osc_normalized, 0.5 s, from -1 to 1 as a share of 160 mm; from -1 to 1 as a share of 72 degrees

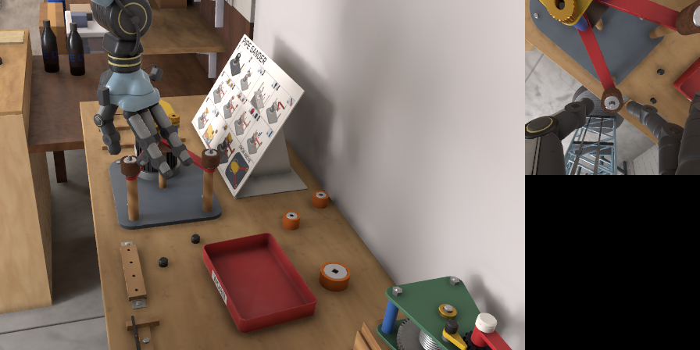R 504 -106 1019, 0 0 -100, 0 -100 0, 49, tips 0 -41 176, 30 121 160, 0 32 178, -30 122 159. Camera -220 -833 1572, 75 43 -51, 53 -84 7

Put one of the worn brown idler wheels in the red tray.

[0.000, 0.000, -0.118, 0.000, 0.000, 0.000, 0.54, 0.000, 0.041, 0.001, 0.000, 0.000, 0.000, 0.000, -0.021, 0.001, 0.000, 0.000, 0.000]
